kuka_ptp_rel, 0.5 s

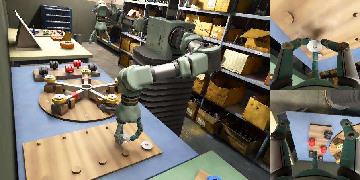R joints 95 73 -78 125 -126 129 114, 365 -359 222, 0 0 -100, 29 96 0, 142, tips 0 -82 147, 71 41 147, -71 41 147. L joints 94 68 -110 80 -112 88 -97, 475 526 64, 0 0 -100, 14 -99 0, 40, tips 0 28 146, 25 -14 146, -24 -13 146. Torso joints 349. Base. Camera 710 1035 523, -40 -81 -42, -91 39 12

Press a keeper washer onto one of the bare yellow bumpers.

R: PTP_REL {A1 0.12, A2 -0.09, A3 -0.01, A4 -0.11, A5 -0.02, A6 0.16, A7 -0.10}
L: PTP_REL {A1 5.93, A2 -1.08, A3 -0.13, A4 22.24, A5 -4.14, A6 5.57, A7 20.88}
L: GRIP(25.8)
SET_torso({t1 -0.8})
